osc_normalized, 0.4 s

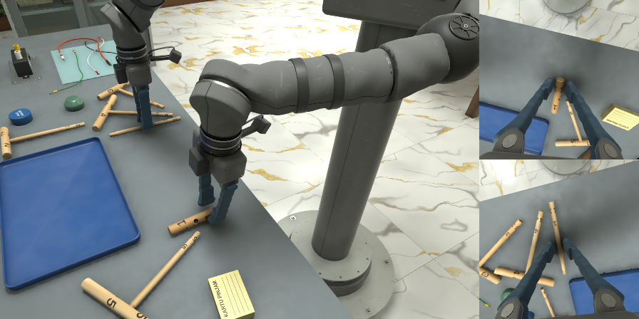R 379 -485 24, 0 1 -100, 61 79 0, 19. L 559 -192 28, -2 -13 -99, 53 84 -12, 27. Camera 952 50 526, -69 -33 -64, -44 90 1

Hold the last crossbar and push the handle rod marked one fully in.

[-0.002, 0.000, -0.047, -0.006, -0.001, -0.001, 0.69, 0.000, 0.002, -0.045, 0.000, 0.000, 0.000, 0.56]
